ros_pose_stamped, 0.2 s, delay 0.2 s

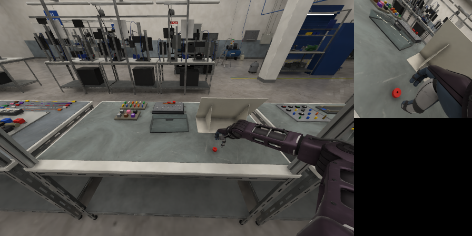R 531 -377 96, 0 0 -100, 100 -7 0, 42, tips 13 12 105, 20 67 105, 5 67 105, -8 34 55, -18 33 50. Base. Head -14 35. Camera 136 -26 599, 79 -20 -58, -25 -97 0
pose: {position: {x: 0.5308, y: -0.3772, z: 0.0959}, orientation: {x: -0.733, y: -0.680, z: 0.002, w: 0.001}}
gripper: {position: 0.0422}
thumb: {thumb_x: 0.0127, thumb_y: 0.0119, thumb_z: 0.1045}
index: {index_x: 0.0197, index_y: 0.0667, index_z: 0.1052}
middle: {middle_x: 0.0053, middle_y: 0.0667, middle_z: 0.1049}
ring: {ring_x: -0.0081, ring_y: 0.0339, ring_z: 0.0551}
little: {little_x: -0.0175, little_y: 0.0329, little_z: 0.0500}
base: {forward: 0.0000, left: 0.0000, turn_left: 0.000}
head: {pan: -0.251, tilt: 0.619}

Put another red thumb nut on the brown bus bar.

pose: {position: {x: 0.5471, y: -0.3749, z: 0.0550}, orientation: {x: -0.798, y: -0.603, z: 0.002, w: 0.000}}
gripper: {position: 0.0426}
thumb: {thumb_x: 0.0129, thumb_y: 0.0118, thumb_z: 0.1046}
index: {index_x: 0.0196, index_y: 0.0667, index_z: 0.1052}
middle: {middle_x: 0.0054, middle_y: 0.0675, middle_z: 0.1056}
ring: {ring_x: -0.0081, ring_y: 0.0340, ring_z: 0.0547}
little: {little_x: -0.0173, little_y: 0.0329, little_z: 0.0500}
head: {pan: -0.253, tilt: 0.619}
